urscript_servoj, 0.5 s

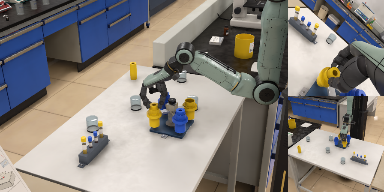R joints -40 -6 127 -6 -84 9, 411 277 961, 0 0 -100, 87 50 0, 27, tips 19 33 148, 31 79 150, 7 79 150, -13 51 67. Torso joints 741. Base. Camera -667 1249 1755, 68 -58 -46, -66 -75 -3
servoj([-0.7055, -0.1047, 2.2167, -0.1113, -1.4733, 0.1568])
rq_move(196)
set_thumb([0.019, 0.033, 0.148])
set_index([0.031, 0.079, 0.150])
set_middle([0.007, 0.079, 0.150])
set_ring([-0.013, 0.051, 0.067])
set_torso([0.741])
set_base([0.000, 0.000, 0.0000])

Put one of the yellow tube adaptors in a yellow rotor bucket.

servoj([-0.7054, -0.1005, 2.2217, -0.1106, -1.4843, 0.1556])
rq_move(182)
set_thumb([0.019, 0.028, 0.148])
set_index([0.031, 0.083, 0.150])
set_middle([0.007, 0.083, 0.150])
set_ring([-0.013, 0.051, 0.068])
set_base([0.000, 0.000, 0.0005])
